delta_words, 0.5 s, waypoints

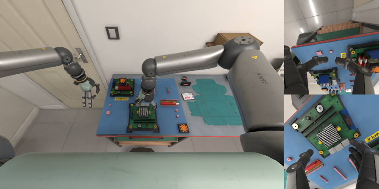R 22 564 323, -4 100 2, -85 -5 52, 97, tips 0 -60 146, 23 55 147, 0 54 147, -23 57 147. L -328 557 397, 17 98 -5, 26 1 96, 16, tips 0 18 129, 23 -103 129, 0 -16 131, -23 -101 130. Base. Head 0 54. Camera 692, 0 81 58, 100 0 0

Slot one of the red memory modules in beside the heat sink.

R right 143 down 4 away 47 cw 50 tipright 1 close 32t500514499i500478500m500479500r500479500 L right 0 open 1t500500500i500500500m500500500r500498499 B500500500
